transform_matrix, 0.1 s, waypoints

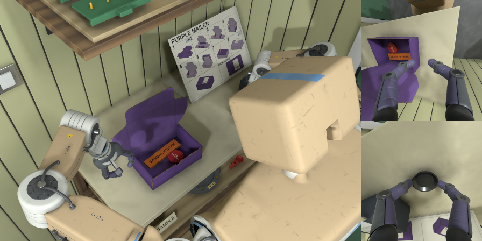R 492 -426 21, 20 -6 -98, 30 95 0, 51, tips 0 -27 146, 0 41 146. L 450 180 164, 1 -34 -94, -2 94 -34, 27, tips 0 22 146, 0 -22 147. Base. Camera -140 397 1053, 54 -41 -74, -60 -80 0
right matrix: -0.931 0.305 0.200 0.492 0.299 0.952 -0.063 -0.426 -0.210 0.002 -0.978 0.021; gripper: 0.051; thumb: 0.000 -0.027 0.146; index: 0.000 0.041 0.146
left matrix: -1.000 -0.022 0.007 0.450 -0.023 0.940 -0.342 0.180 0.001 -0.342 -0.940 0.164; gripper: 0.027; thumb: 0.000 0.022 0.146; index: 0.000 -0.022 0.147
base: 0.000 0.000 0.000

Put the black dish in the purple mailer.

right matrix: -0.930 0.308 0.202 0.480 0.302 0.951 -0.062 -0.423 -0.211 0.004 -0.977 0.075; gripper: 0.037; thumb: 0.000 -0.017 0.144; index: 0.000 0.025 0.144
left matrix: -1.000 -0.022 0.008 0.450 -0.023 0.940 -0.342 0.180 0.000 -0.342 -0.940 0.164; index: 0.000 -0.023 0.148
base: 0.000 0.000 -0.001
